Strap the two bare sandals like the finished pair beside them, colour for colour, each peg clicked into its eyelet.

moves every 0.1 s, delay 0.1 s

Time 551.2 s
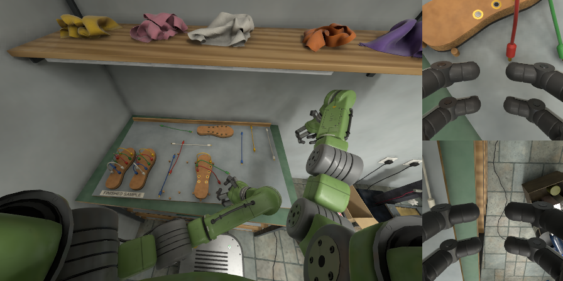C552 R624646369500600501600500494021t518482631i518518631m482519631r482481631e585589302 L516668314452577542567501575021t519518630i518481630m482481631r482519631e474622259

L492500523510501511500
L494500516508501508500
L497499508
L498500502502500501500
hold
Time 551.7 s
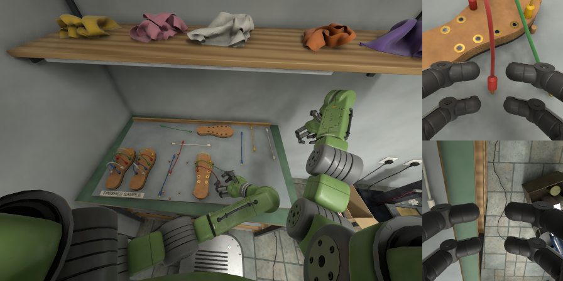C552 R624646369500600501600500494021t518482631i518518631m482519631r482481631e585589302 L514668323443564551567500574021t519518630i518481630m482481631r482519631e478624261

hold
L496502501499500498500
L493505504497499496500
L489509508495498494500
L487511510495498494500
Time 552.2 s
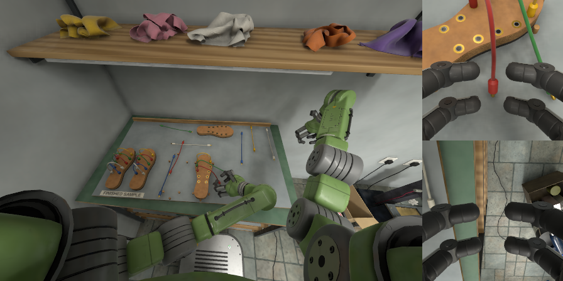C552 R624646369500600501600500494021t518482631i518518631m482519631r482481631e585589302 L512670324445567549566500575021t519518630i518481630m482481631r482519631e476624261

L487512509496499495500
L490510506
L493507504499500499500
L496504502
Le499492500
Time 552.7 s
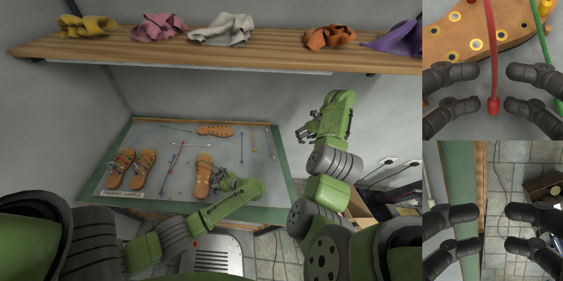C552 R624646369500600501600500494021t518482631i518518631m482519631r482481631e585589302 L507675328448573544565500576021t519518630i518481630m482481631r482519631e473628262

Re501501501 L499500500e500492501
hold
Lt500498500i500502500m500503500r500497500
Lt500495500i500505500m500505500r500495500
Lm500505500r500495500
